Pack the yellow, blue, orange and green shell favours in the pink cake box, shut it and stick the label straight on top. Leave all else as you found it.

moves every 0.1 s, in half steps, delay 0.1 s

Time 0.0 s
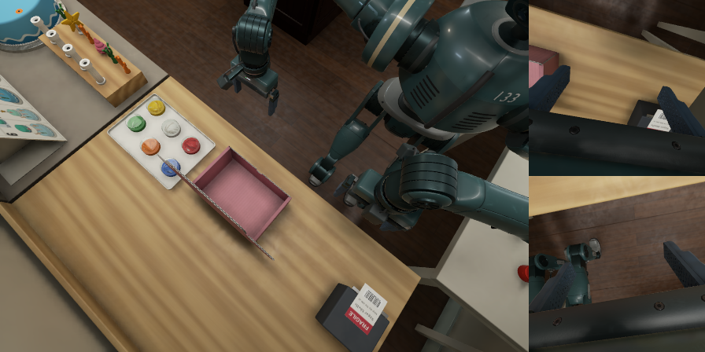C572 R495647353500600500421500561110e517591425 L555632273501600500579500439110e627590256

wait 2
R503502502501498498500
R507504507500494496500
R512508512502492492500
R516512517503488488500
R524514519502484485500
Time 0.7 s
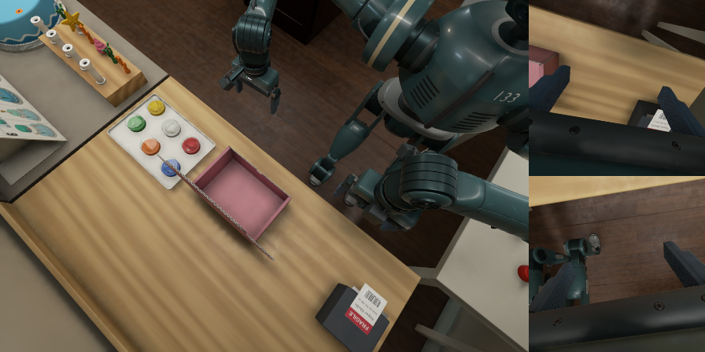C572 R497649355506600502418504557110e517594426 L555632273501600500579500439110e627590256

R528516519502480482500e500526512
R529520518500474481500e499526509
R527524509494472482500e500532512
R520528494487470490500e501538514
R503532472477474503500e501532510
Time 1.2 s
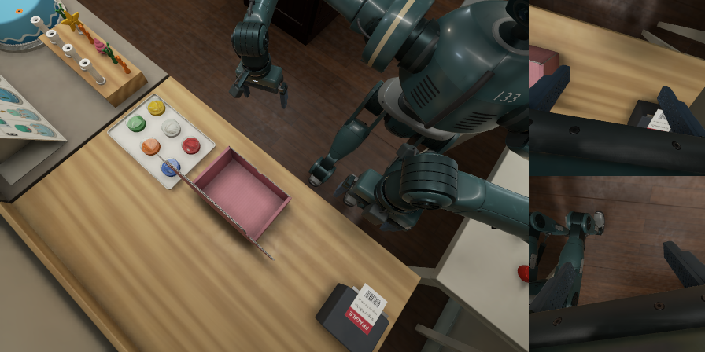C572 R504654358519598502409517538110e517601428 L555632273501600500579500439110e627590256

R484528450471482517500e500526504
R468518438467490527500e499518502
R461508434465494530500e501510503
R458498430462494531500
R459486426460494534500
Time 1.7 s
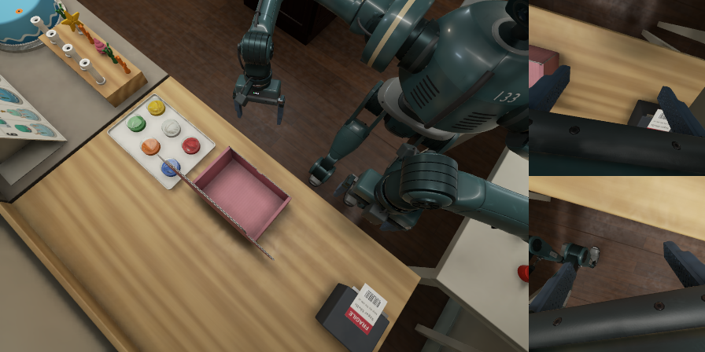C572 R497659342499596473402505521110e517607430 L555632273501600500579500439110e627590256

R458474423458494538500
R464462422457492537500
R471450421454488537500
R482440421451484538500
R496428422451480538500e502500504
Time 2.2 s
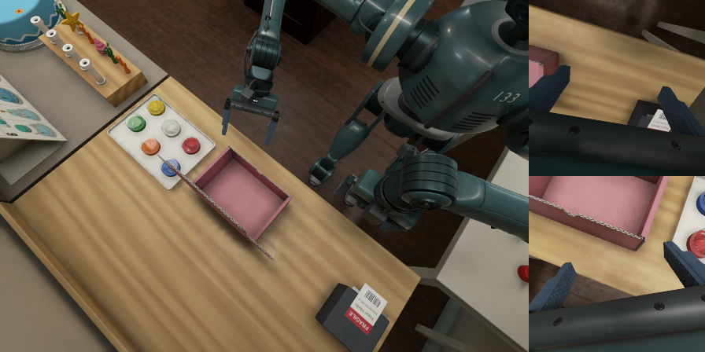C572 R488648322474573436403478514110e517607430 L555632273501600500579500439110e627590256

R510418426450474540500e501510503
R525410433449470541500
R538402441450464544500
R555400452451460550500
R564396464452456560500
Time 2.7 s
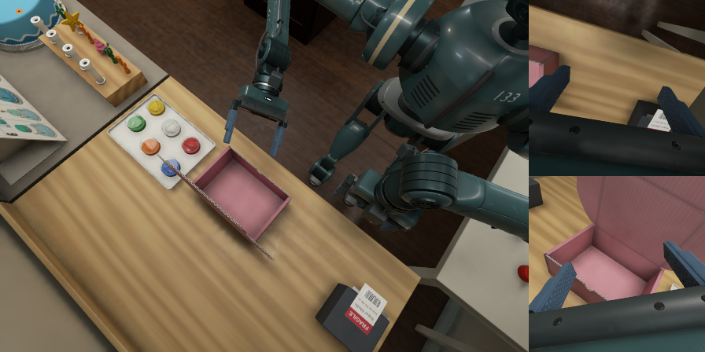C572 R496624305479525406416446504110e518608431 L555632273501600500579500439110e627590256

R576396479454452575500
R581404493456452591500
R583422506459456602500e497514501
R577448516463462606500e497514498
R571470522467466611500e495512497
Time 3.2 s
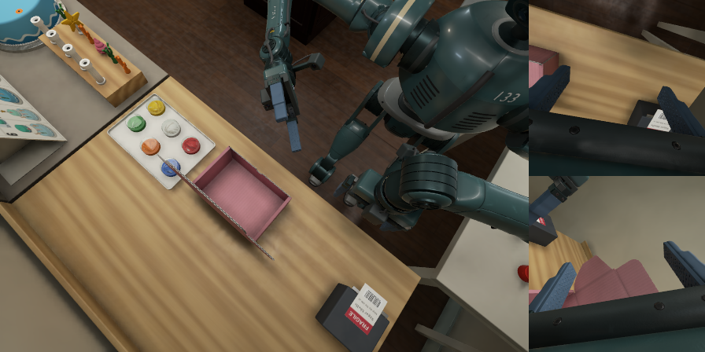C572 R517602304519486403483402511110e518610432 L555632273501600500579500439110e627591256

R565494523470468615500e494510494
R562514526471470616500e493510493
R557532530471468616500e494508494
R550546533473466617500e496506495
R541558537474462615500e494504494
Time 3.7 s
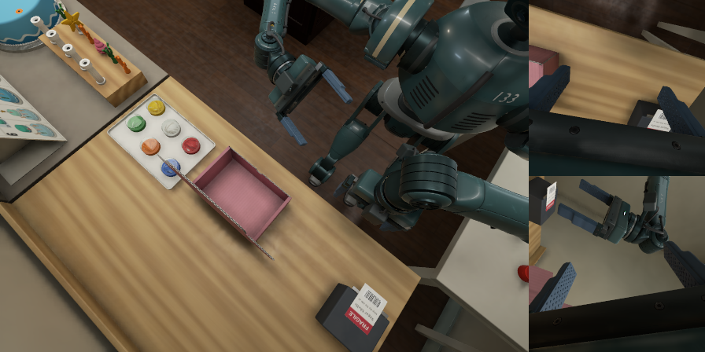C572 R533607311555503417569441543110e517612430 L555632273501600500579500439110e627591257

R532568540474458615500e495504492
R519572542476454612500
R504572543481450608500
R489570545483448604500
R476564544486448597500
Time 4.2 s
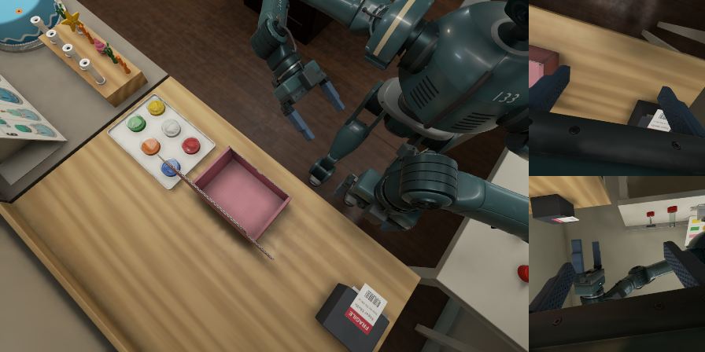C572 R536625323560551438557528578110e516613429 L555632273501600500579500439110e627591257

R464556544492450589500
R455548543497452582500e499494497
R447540540501454575500e500492500
R443530540506456571500e499500495
R441522539510460565500e495506492
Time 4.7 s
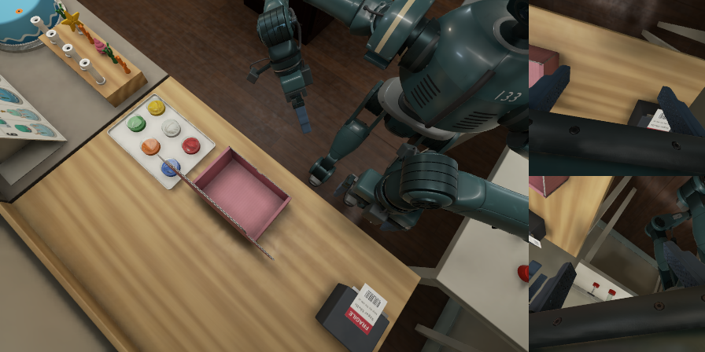C572 R524637334532585458487548587110e516613428 L555632273501600500579500439110e627590256

R440512536511464558500e497504493
R441506535514468551500e496502495
R445500532515472544500
R452496529514476539500e498500496
R458494526514480534500e499500497
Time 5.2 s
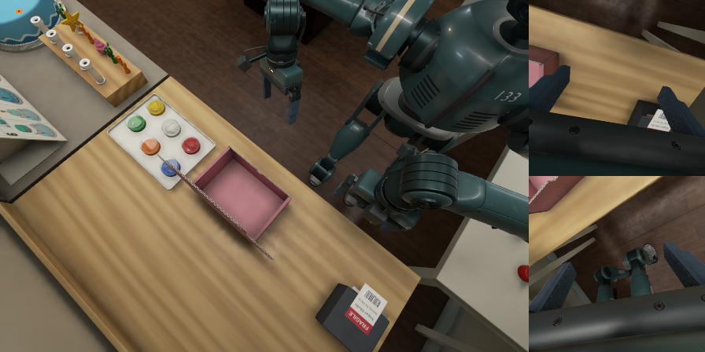C572 R509638343500596473445522581110e515613427 L555632273501600500579500439110e627590256

R464492525513484529500e499500497
R469490521511486523500e499500497
R475492518510490518500e499500497
R481494512508492514500e499500497
R488496509506496509500
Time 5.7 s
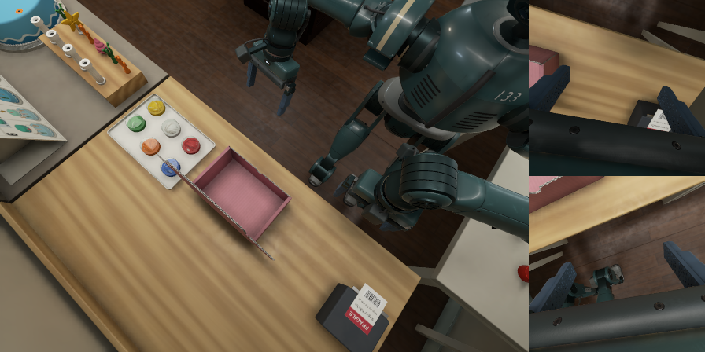C572 R501636348483597482433502574110e515613427 L555632273501600500579500439110e627590256

R494496506502498504500e499500497
Re499496502
R500500500e502496501
Re500498500
Re501500498
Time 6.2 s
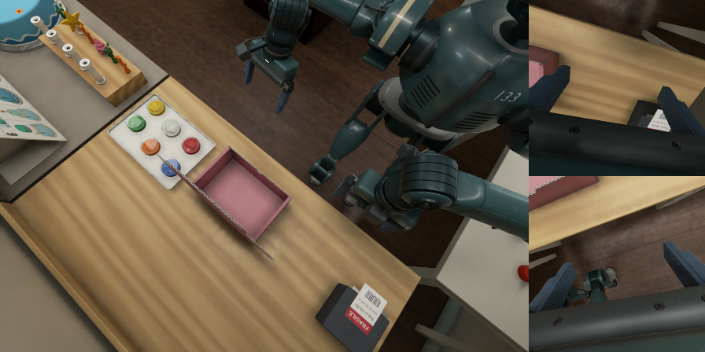C572 R501636349481597482432500574110e515613427 L555632273501600500579500439110e627590256

hold
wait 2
B500498500
B501494500
B502489501
B503485501
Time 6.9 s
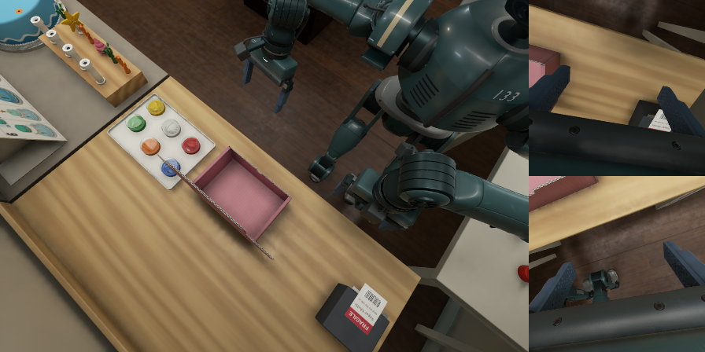C572 R499636349481597482432500574110e513613428 L553632274501600500579500439110e625590257

B503482501
B504479501
B504476501
B505473501
B505470501
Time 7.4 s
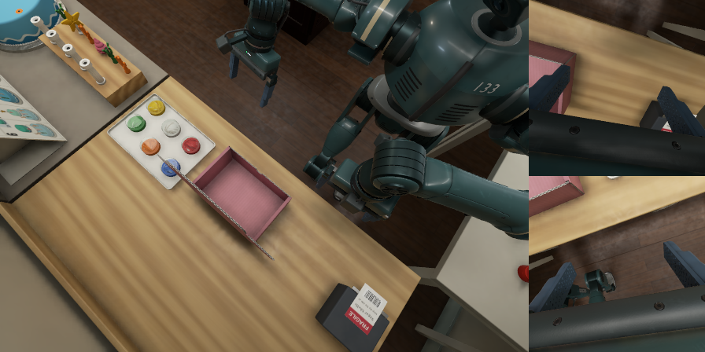C572 R488636354481597482432500573110e502613433 L543632279501600500579500439110e615590263

B506467501
B506465501
B506464502
B506463502
B507462502
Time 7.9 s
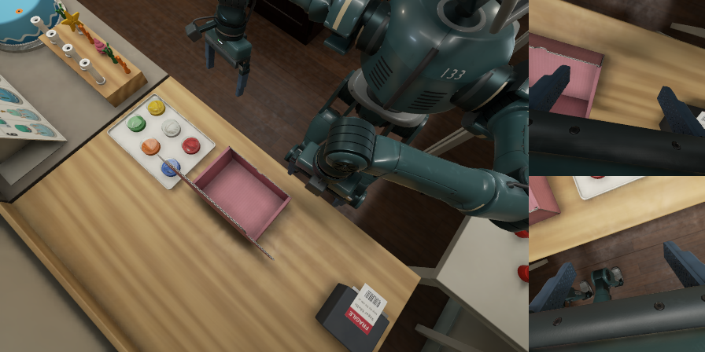C572 R471636362481597482432500573110e484613441 L527632288501600500580500440110e599590272

B507461502
B507461502
B507461501
B506462501
B506463502
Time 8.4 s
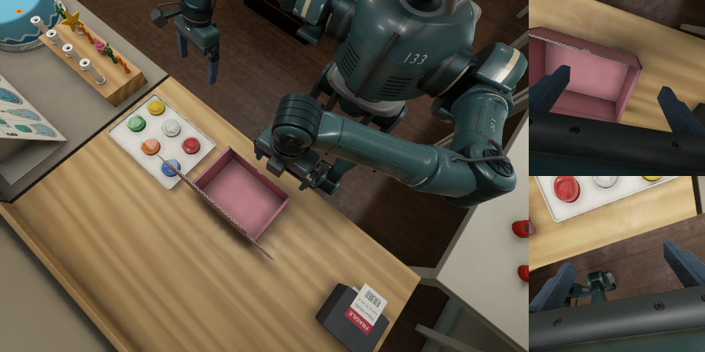C572 R452636371481597482431500573110e465613450 L508632297501600500580500440110e580590281

B506464502
B506466501
B506468501
B505471501
B505473502
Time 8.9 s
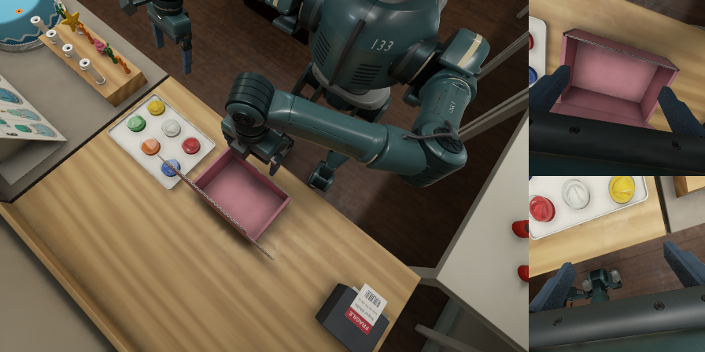C572 R436636379482597482431500572110e449613457 L492632304501600500580500441110e565590289

B504476501
B503480501
B503484501
B502487501
B502491500
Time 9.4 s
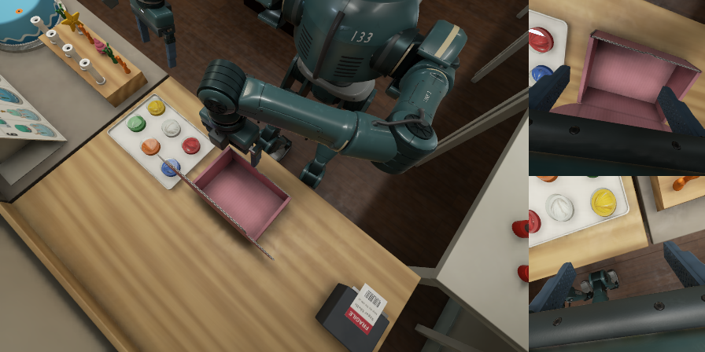C572 R427636383482597482431500572110e439613461 L484632309501600500581500441110e556590294

B501495500
hold
hold
hold
hold
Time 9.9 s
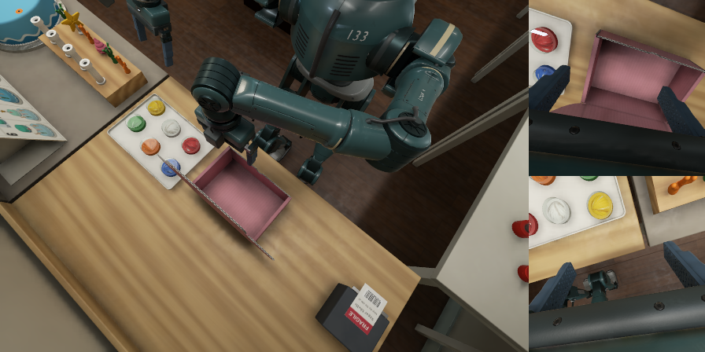C572 R426636383482597482431500572110e438613462 L483632309501600500581500441110e555590294

hold
hold
hold
hold
Re501494503
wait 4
Re499502497
Re499502497
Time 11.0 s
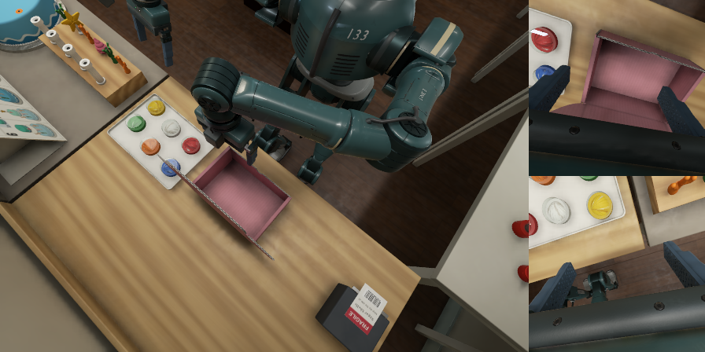C572 R426636383482597482431500572110e438612462 L483632309501600500581500441110e555590294

Re499498497
Re500498500
Re500498500
Re500500500
Re500500500
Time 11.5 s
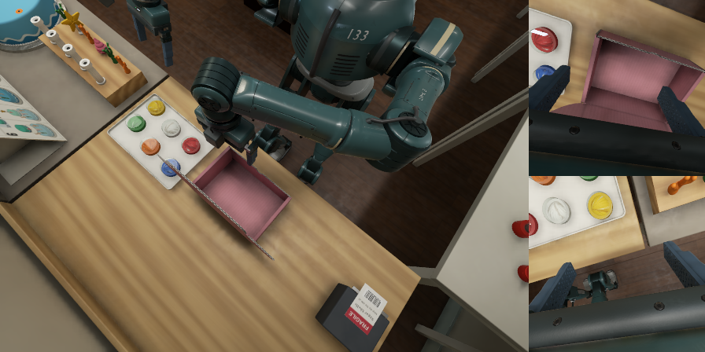C572 R426636383482597482431500572110e438612462 L483632309501600500581500441110e555590294

Re500500500
Re500500500
Re501500498
Re500500500
Re500500500
Re500500500
Re500500500
Re500500500
Re500500500
R499500502e500500500
Re500500500
Re501500498
Re498496499
Re501498498
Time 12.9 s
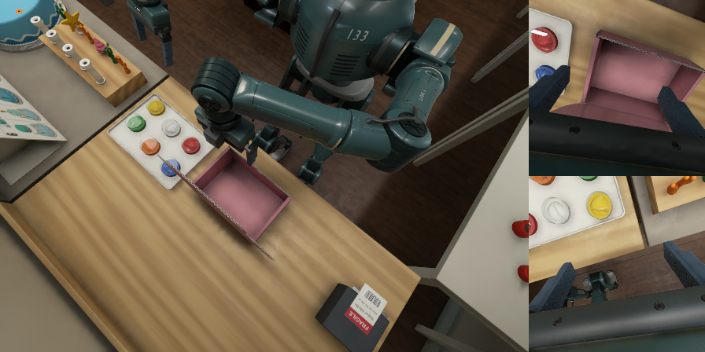C572 R426636384482597482431500572110e438612462 L483632309501600500581500441110e555590294

Re501498498
R500500500
hold
R500506496500500500460 L502500497502496501460
R496520488 L509500489507490504460
R491538476 L518498478513480506460
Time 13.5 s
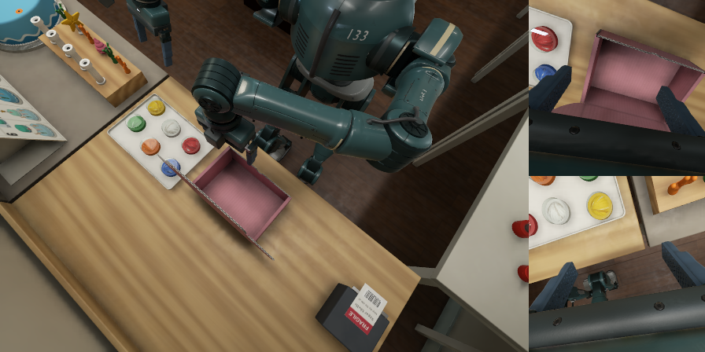C572 R425638382482597482431500572097e438612462 L483631308499600502583502444098e556591293

R487556464 L525496466520468510460
R486566458 L532494456525458513461
R485570456500502500500 L539494447531450514500
R488562462 L544492440535444516500
R490546470 L544490435536442517500
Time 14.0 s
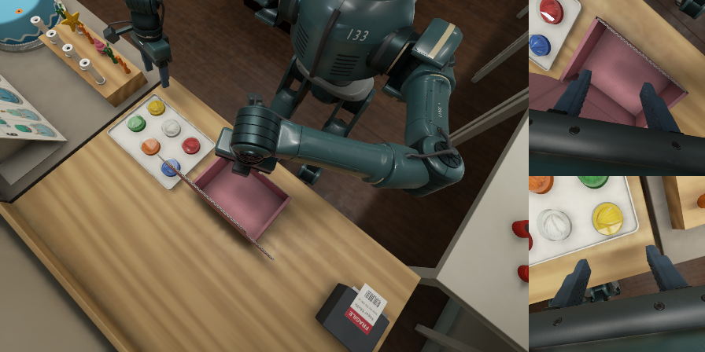C572 R422654372482597483431500573070e434618455 L492630296482596523596522484053e575597283

R494526482 L543490437535444516500
R497512493 L543490437535442516500
L542490434536442517500
L542490432535442519500
L543490430533442518500e589522500
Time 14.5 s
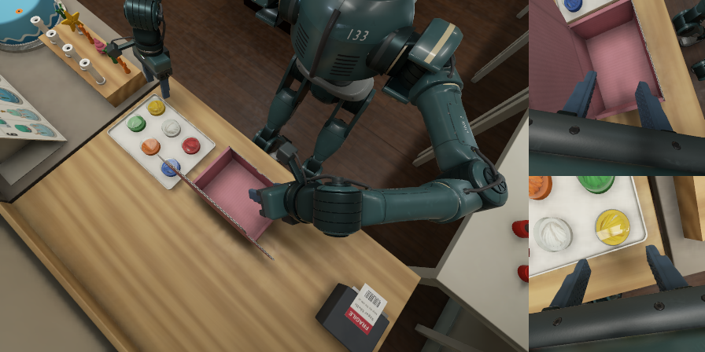C572 R421658370481597482431500573070e434619453 L504627279451580534584533543050e600606278

L543488430535444516500
L543488430535444516500
L544488428536442517500
L545488427533442518500
L545488427533444518500
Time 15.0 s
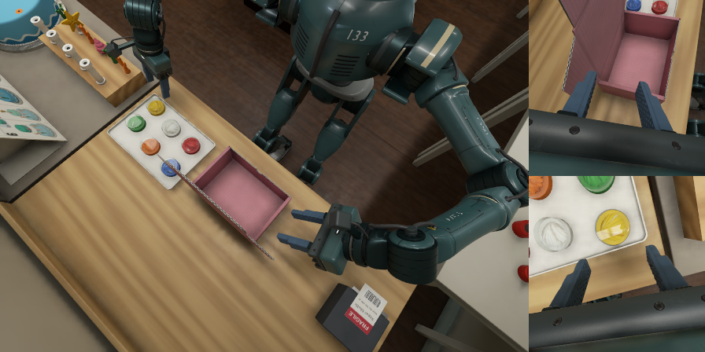C572 R421658370481597482431500573070e434619453 L516624259424561522543521588050e622612281

L543490430532448517500
L539492437528454515500
L530492450522462511500
L521494466516474508500
L512498480510484504500
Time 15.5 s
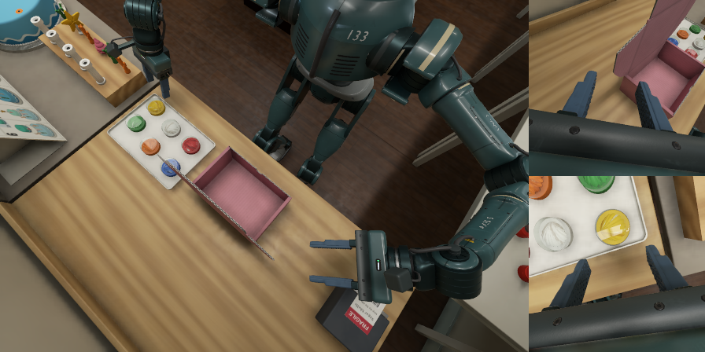C572 R421658370481597482431500573070e434619453 L525622245412548503504502600050e633614286

L506500490503492502500
hold
hold
R492510490
R481520481
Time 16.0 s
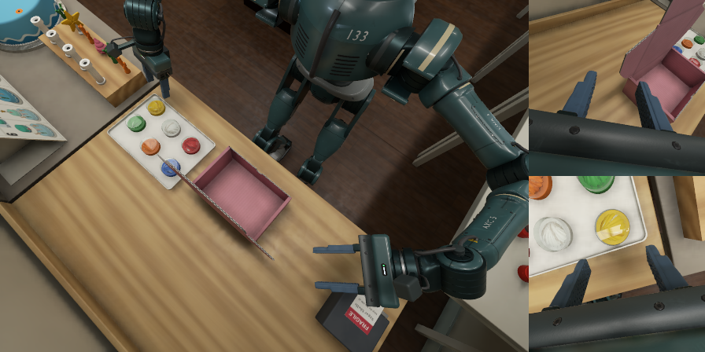C572 R420658369481597482431500573070e434620453 L526622244412547501501500600050e634614286

R473530474
R470534472
R478536479
R486538489
R493534493
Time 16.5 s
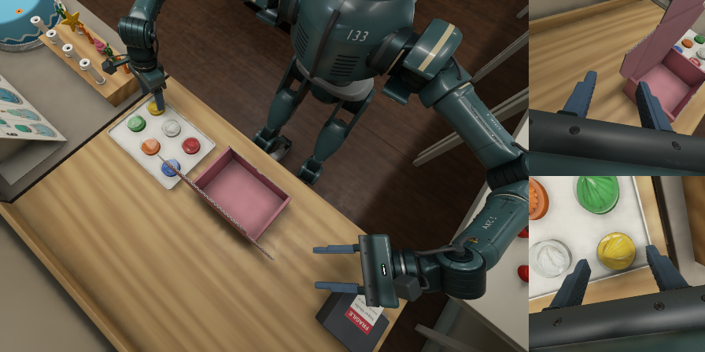C572 R414668364482597483431500573070e432624447 L526622244412547501501500600050e634614286

R498528496
R498516499
R500506500
hold
hold
R500500500500500500494
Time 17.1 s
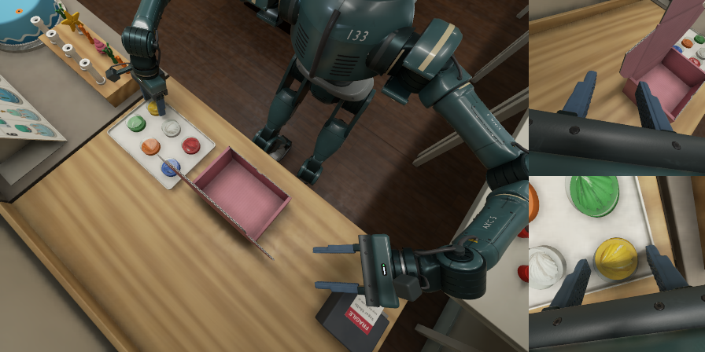C572 R414672363481597483431500573070e432625447 L526622244412547501501500600050e633614286

hold
R500500500500500500494
R500500500500500500494
R500500500500500500494
R500500500500500500494
